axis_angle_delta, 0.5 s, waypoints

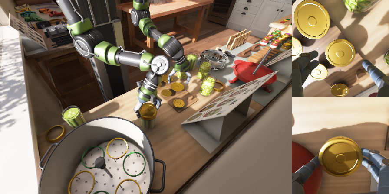R 478 -90 125, 0 0 -100, 6 100 0, 84, tips 0 -51 145, 12 50 146, -12 50 146. L 391 231 77, 0 0 -100, 75 67 0, 95, tips 0 57 145, 12 -56 147, -12 -55 147. Base. Camera 787 -332 641, -54 41 -73, 62 79 -2

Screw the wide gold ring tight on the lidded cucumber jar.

right position: 0.0 0.0 0.0; rotation: 0.00 0.01 1.00 35.7; gripper: 9.7; thumb: 0.0 -0.8 0.0; index: 0.0 0.7 0.0; middle: 0.0 0.7 0.0
left position: 0.0 0.0 0.0; rotation: 0.42 -0.91 -0.02 0.1; gripper: 9.6; thumb: 0.0 0.0 0.0; index: 0.0 -0.1 0.0; middle: 0.0 0.0 0.0
base: 0.0 0.0 0.0
